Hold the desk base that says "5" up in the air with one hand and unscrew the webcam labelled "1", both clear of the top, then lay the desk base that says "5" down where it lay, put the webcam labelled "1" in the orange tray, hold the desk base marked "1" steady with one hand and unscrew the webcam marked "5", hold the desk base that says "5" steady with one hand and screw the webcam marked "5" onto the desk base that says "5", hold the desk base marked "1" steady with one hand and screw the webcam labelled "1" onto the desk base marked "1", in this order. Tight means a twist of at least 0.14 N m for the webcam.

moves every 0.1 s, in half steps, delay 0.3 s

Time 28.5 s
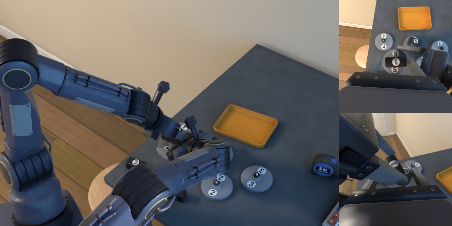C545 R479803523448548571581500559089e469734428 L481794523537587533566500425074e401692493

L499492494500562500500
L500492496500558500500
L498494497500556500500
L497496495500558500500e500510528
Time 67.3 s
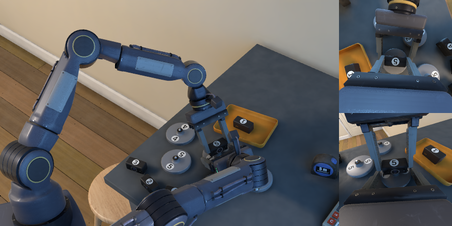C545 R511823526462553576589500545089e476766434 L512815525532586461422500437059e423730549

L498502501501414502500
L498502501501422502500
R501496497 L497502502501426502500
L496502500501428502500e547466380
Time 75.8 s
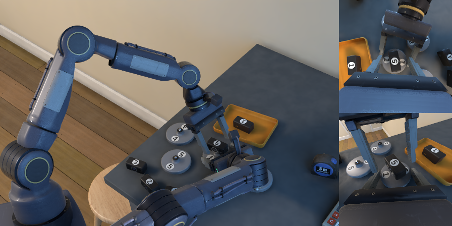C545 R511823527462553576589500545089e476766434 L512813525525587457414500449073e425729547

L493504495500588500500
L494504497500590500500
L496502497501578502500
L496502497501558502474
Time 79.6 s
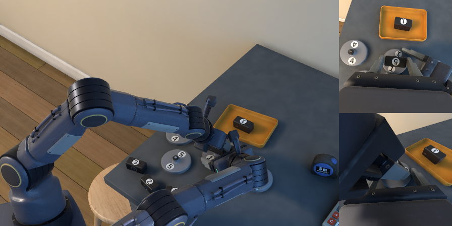C545 R511823527462552576589500545089e476766435 L512815527528587542583500445073e442713474

L501496497500548500500
L499496498498576501500
L498496497498588501500
L502494495500588500500
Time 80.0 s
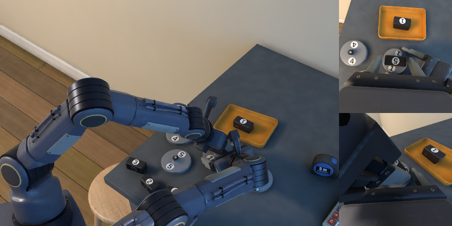C545 R511823526462552576589500545089e476766435 L512814527531587539578500438073e440710480

L502490495499584498500e450504652
L499490494499576498500e456520630
L499494494500576500500e463534617
L499496494500578500500
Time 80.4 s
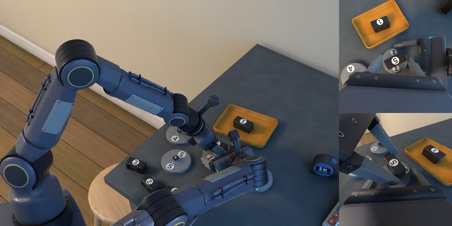C545 R511823527462552576589500545089e476766435 L513814526548587513525500403073e430706512

L497496495497580499500
L497498495497584499500
L497498495498588501500
L496500493500590500500
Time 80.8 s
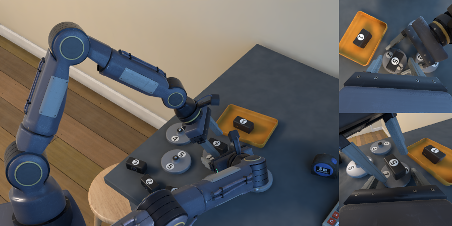C545 R511823527462552576589500545089e476766434 L513813526547587485469501405073e422715535

L496500493500588500500
L494502494500588500500
L494502494500590500500
L494504497498588501500
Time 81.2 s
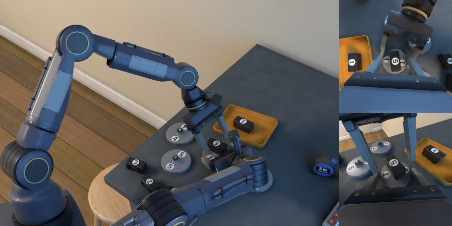C545 R511823527462552576589500545089e476766434 L512813525528587459418500443073e426729546

L494504497498590501500
L494504497500588500500
L495502496500576500500
L495502496500556500473
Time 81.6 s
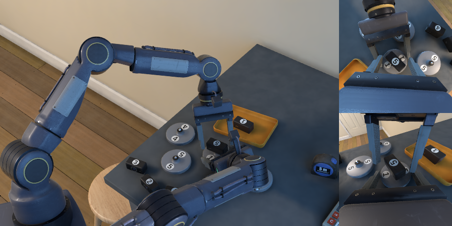C545 R511823527462552576589500545089e476766434 L511814525497586450400500506073e440743545

L495500498502534499500
L496498497
hold
L498500497
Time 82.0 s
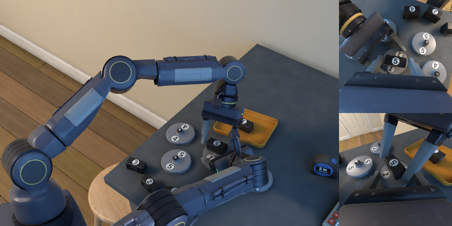C545 R511823527462552576589500545089e476766434 L511815525473586457415500553073e450751538

L498500497500500500500
hold
hold
L500500496500464500500
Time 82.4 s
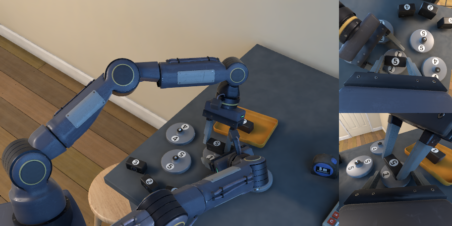C545 R511823527462552576589500545089e476766434 L511814525472587458417500556059e450751537

L500500496500426500500
L501500497500410500500
L501500497500410500500
L502500499500412500500
L502500499501412502500
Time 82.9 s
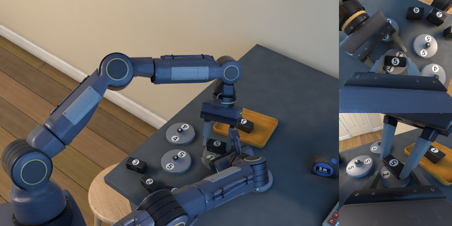C545 R511823527462552576589500545089e476766434 L511814525488587451403500524059e440743544

L502500499501412502500
L500500500501412502500
L500500500501412502500
L498500501501414502500
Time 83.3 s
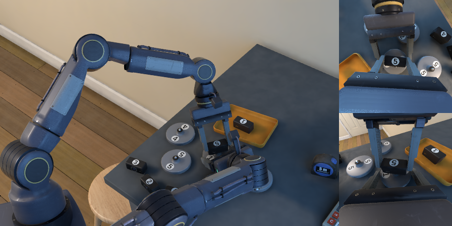C545 R511823527462552576589500545089e476766434 L512814525521586454409500459059e427730547

L498500501501412502500
L498502501501414502500
L496502500501420502500
L496502500501424502500
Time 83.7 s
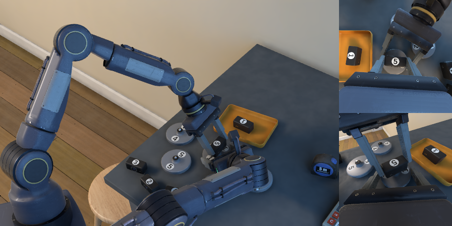C545 R511823527461552576589500545089e476766434 L513814526545586477454500411059e423716536

L496502500499426503500e547472375
L496502500499424503500
L495502498499420503500
L495500498501416502500e552524347
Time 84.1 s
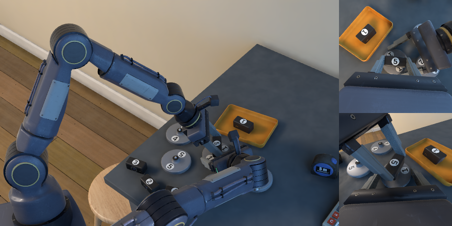C545 R511823527461552576589500545089e476766435 L513814526550586506512500401059e430707512

L495498498501422502500
L495498498500438500500
L496498497500458500514
L495498496501480502500
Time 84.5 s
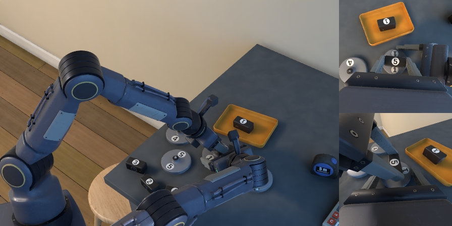C545 R511823527461552576589500545089e476766435 L512814527538586533566500425059e440710481

L497498495
hold
hold
hold
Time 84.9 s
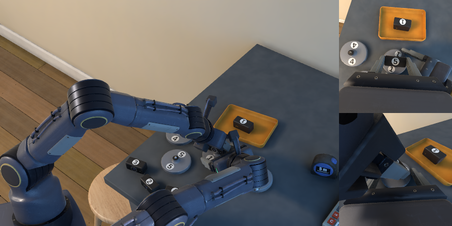C545 R511823526462552576589500545089e476766434 L512814527528586542583500445063e442713473

L499498498500518500500
L501496497498552501500
L499496498498576501500
L500494496500588500500
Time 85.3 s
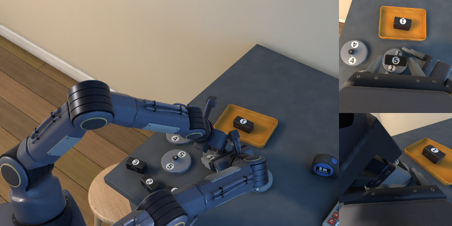C545 R511823526462553576589500545089e476766435 L512814527528587541582500443073e442712475

L501494493500586500500
L502490495499582498500e449506655
L499492494499578498500e454522638
L499494494498578501500e462536624
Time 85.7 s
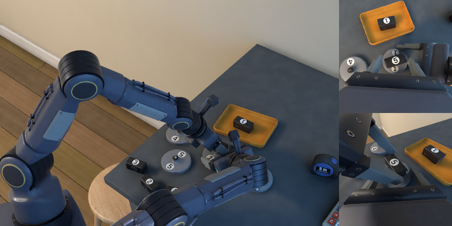C545 R511823527462553576589500545089e476766435 L512814526545587520539501408073e432706504

L499496494498580501500
L497496495497582499500
L497498495497586499500
L496498493500588500500
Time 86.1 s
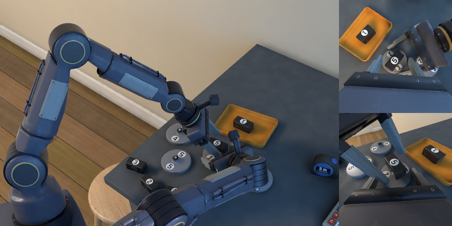C545 R511823527462553576589500545089e476766434 L513813526549587492482501402073e423712530

L496500493500588500500
L496500493498590501500
L495502496498588501500
L494502494500586500500
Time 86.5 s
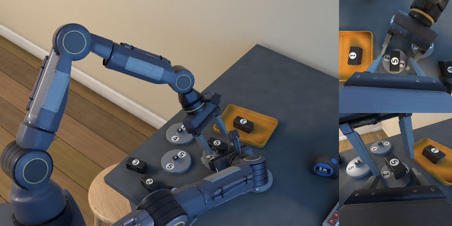C545 R511823527462553576589500545089e476766434 L512812525534587464427500432073e424725544

L493504495500588500500
L494504497500590500500
L494504497500586500500
L494502497500574500500
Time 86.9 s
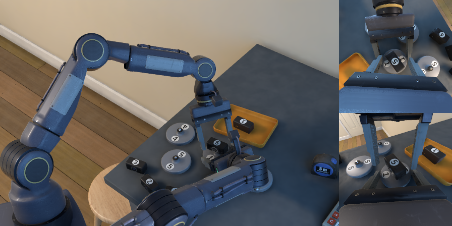C545 R511823527462552576589500545089e476766434 L511813525504587450400500491073e436740546

L496502497500554500474
L496500497500530500500
hold
hold
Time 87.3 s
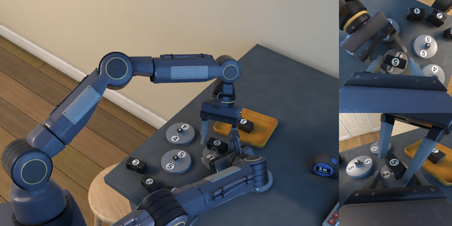C545 R511823527462552576589500545089e476766434 L511814525476587456412500548073e449750538

hold
L498498497500500500500
hold
hold
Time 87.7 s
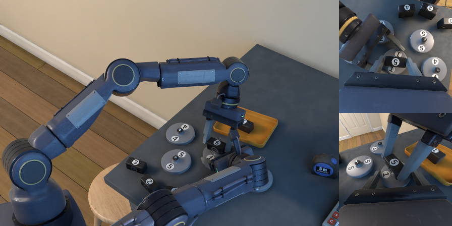C545 R511823527462553576589500545089e476766434 L511814525472586458417500555060e450751537

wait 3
L498498497
hold
hold
L500500496502464499500
L502500495502428499500
L500500496500414500500
L501500497500410500500
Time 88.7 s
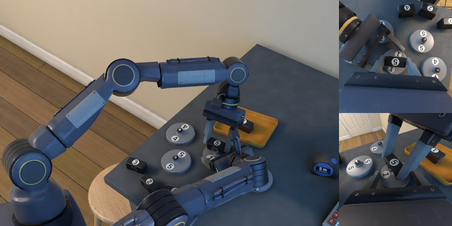C545 R511823527462552576589500545089e476766434 L511814525473587457415500553059e448749539

L501500497500410500500
L501500497501412502500
L501500497501414502500
L502500499501412502500
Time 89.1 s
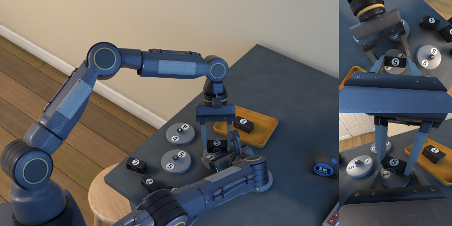C545 R511823526462553576589500545089e476766434 L512814525505586450400500490059e432737547

L500500500501412502500
L500500500501412502500
L498500501501414502500
L497500499501416502500
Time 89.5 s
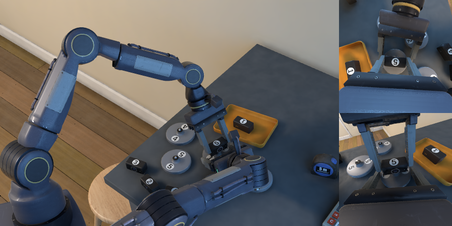C545 R511823526461552576589500545089e476766434 L512814525535586463427500431059e423723543

L497502499501420502500
L496502500501424502500
L495502498499426503500e546472373
L495502498499424503500e550488364
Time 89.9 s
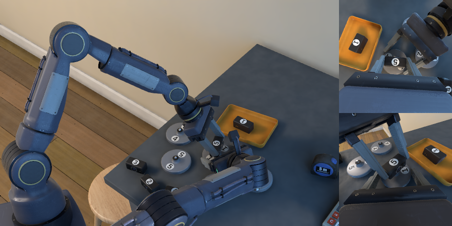C545 R511823526461552576589500546089e476766434 L513814526550586492484500401059e425710525

L495502498499420503500
L495500498499416503500
L496498497501422502500
L495498496501438502500
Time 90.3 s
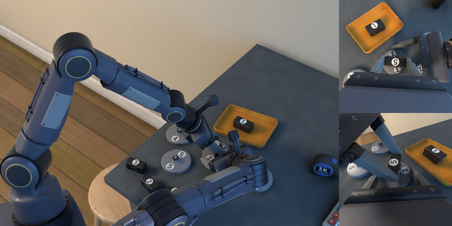C545 R511823526461552576589500546089e476766435 L513814527547586520540500408059e435706495

L497498495500460500514
L497498495500482500500
hold
hold
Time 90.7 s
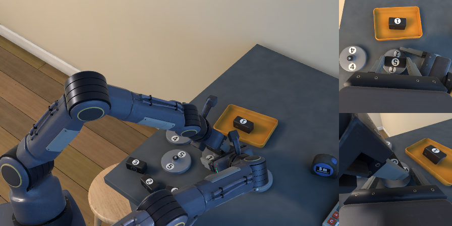C545 R511823526461552576589500545089e476766435 L512814527530586541581500441059e442713474

hold
hold
L501496497501516502500
L501496497499550503500
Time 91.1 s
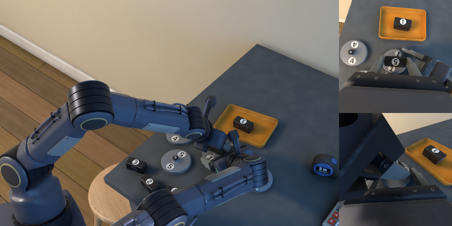C545 R511823527462552576589500545089e476766435 L512814527528586542583500445073e442713473

L499496498498578501500
L498494497499588498500
L499492494500588500500
L502490495500582500500
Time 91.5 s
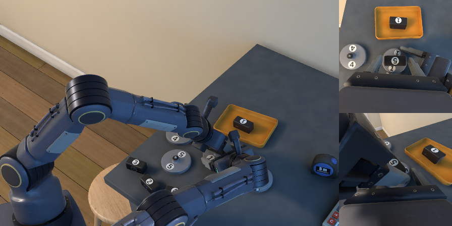C545 R511823526462552576589500545089e476766435 L512814527536587533567500426073e438708486

L502490495500578500500e455522637
L499494494499576498500e464536619
L498496492497578499500
L497496495498580501500
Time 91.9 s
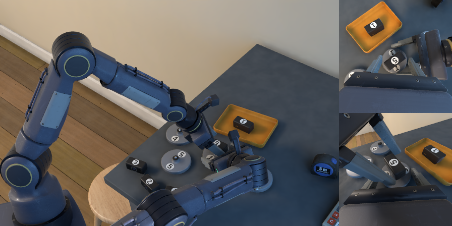C545 R511823527462553576589500545089e476766434 L512813526549587506510501401073e427707518

L497498495498586501500
L497500495497590499500
L497500495499590498500
L496500493500590500500
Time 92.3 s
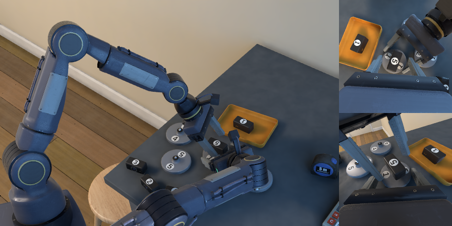C545 R511823527462553576589500545089e476766434 L512812525544587477454500411073e422718539

L494502494500588500500
L494502497500588500500
L494504497500588500500
L494504494500588500500
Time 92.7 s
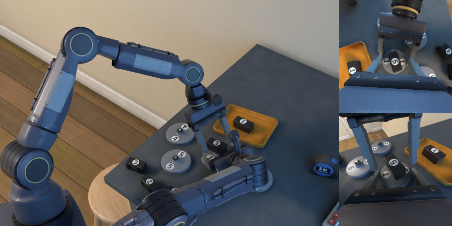C545 R511823527462553576589500545089e476766434 L512812525520587454409500460073e429733547

L494504497500588500500
L494502497501572502500
L494502497501556502474
L496500497500532500500
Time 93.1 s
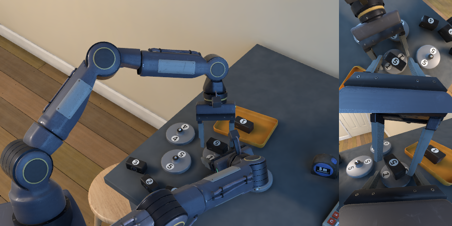C545 R511823527462552576589500545089e476766434 L511814525488587451403501524073e444746542

hold
hold
hold
hold
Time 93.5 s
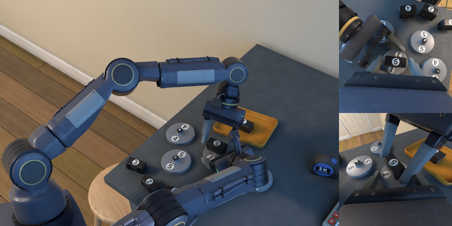C545 R511823527462553576589500545089e476766434 L511814525472586458417500556070e450751537

hold
hold
L500500496502464499500
L502500495502426499500
L501500497500410500500
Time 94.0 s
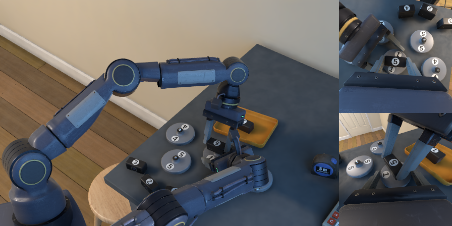C545 R511823527462553576589500545089e476766434 L511814525472586458417500556059e450751537

L501500497500414500500
L501500497503412501500
L502500499503412501500
L502500499501412502500
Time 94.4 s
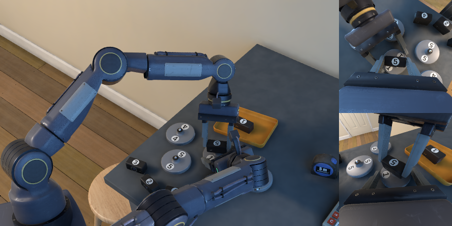C545 R511823527462553576589500545089e476766434 L511814525496586450400500507059e436740546

L500500500501414502500
L500500500503412501500
L498500501501412502500
L497502499501414502500
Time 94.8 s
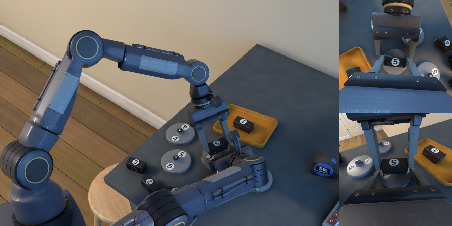C545 R511823527461552576589500545089e476766434 L512814525528586458417500445059e424727545

L497502499501416502500
L497502499502422503500
L496502500499424503500
L495502498499426503500e545472376
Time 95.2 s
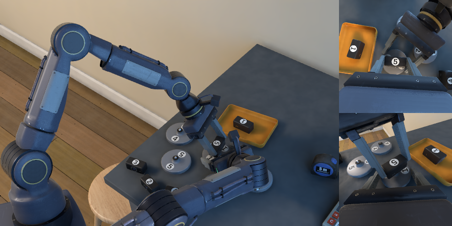C545 R511823526461552576589500546089e476766434 L513814526548586484469500405059e423713531

L495502498500424504500
L495502498499420503500
L495500498501414502500e552522347
L494498497501420502500
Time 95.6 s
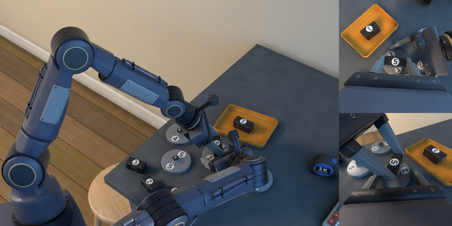C545 R511823526461552576589500546089e476766435 L513814527549586513526500403059e432706504

L495498496501438502500
L497498495499460503514
hold
hold
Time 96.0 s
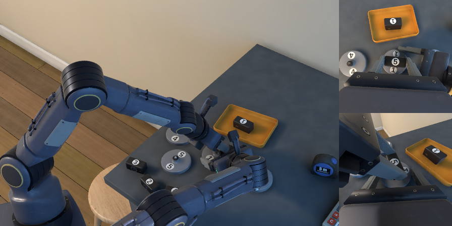C545 R511823526461552576589500546089e476766435 L512814527534586538575500434059e441711477

L497496495500500500500
hold
L499498498
L501498497501518502500
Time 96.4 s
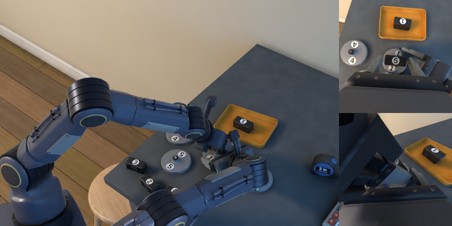C545 R511823527462552576589500545089e476766435 L512814527528587541583500444073e442713474

L501498497501552502500
L499496498500578500500
L498494497498588501500
L502492495498588501500
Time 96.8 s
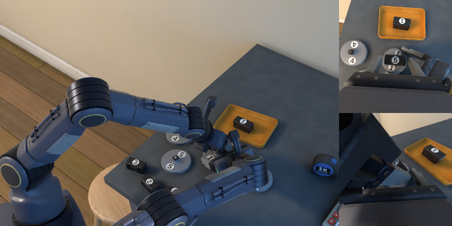C545 R511823526462552576589500545089e476766435 L512814526531587539577501437073e440710480

L502490495499584498500e449506655
L500492496499578498500e455522633
L499494494499578498500e463536622
L499496494498576501500
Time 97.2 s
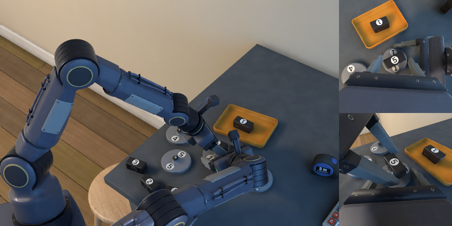C545 R511823527462553576589500545089e476766435 L513813526547587512525500403073e429706512

L499496494498580501500
L496498493497586499500
L495498496497588499500
L497498495499590498500
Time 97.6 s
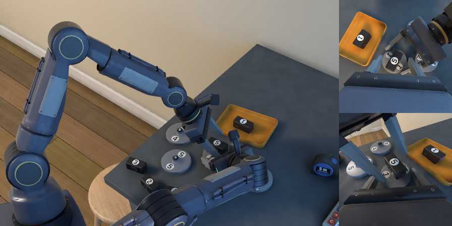C545 R511823527462553576589500545089e476766434 L513812525546587484468500405073e422715535

L496500493500588500500
L494502494500588500500
L494504494500588500500
L494504497500590500500
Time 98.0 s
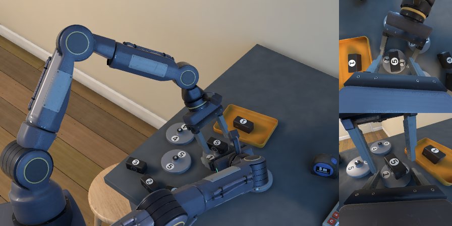C545 R511823527462553576589500545089e476766434 L512812525528587458417500445073e426729546

L494504497500588500500
L494504497500588500500
L494504497501574502500
L495502496501554502474
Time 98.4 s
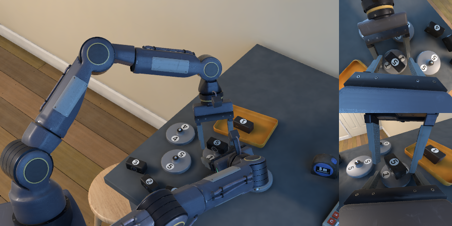C545 R511823527462553576589500545089e476766434 L511813525496587450400500508073e440743544

L495500496500530500500
L496498497500510500500
hold
hold
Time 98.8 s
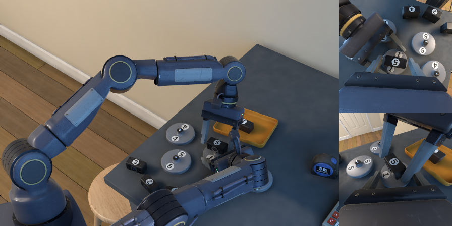C545 R511823527462553576589500545089e476766434 L511814525473586458416500554073e450751537

hold
hold
hold
L500500496502464499500
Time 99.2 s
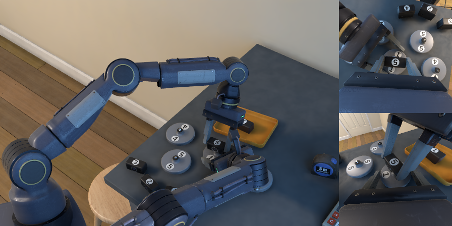C545 R511823527462553576589500545089e476766434 L511814525472586458417500555059e450751537

L503500496502428499500
L501500497500414500500
L501500497500412500500
L501500497502412499500
L502500499503412501500
